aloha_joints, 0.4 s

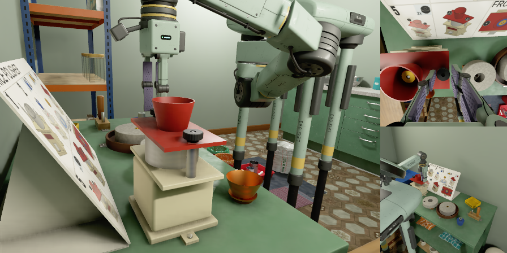R joints -65 110 71 86 70 109 -14, 712 161 1045, 0 0 -100, -23 -97 0, 34. Torso joints 607. Base. Camera 965 590 1135, -60 -76 -26, -79 61 5
[-1.128, 1.928, 1.245, 1.492, 1.221, 1.906, -0.250, 0.28, 0.607, 0.000, 0.000, 0.000]

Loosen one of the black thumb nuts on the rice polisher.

[-1.122, 1.908, 1.227, 1.493, 1.241, 1.921, 0.633, 0.28, 0.609, 0.000, 0.000, 0.000]
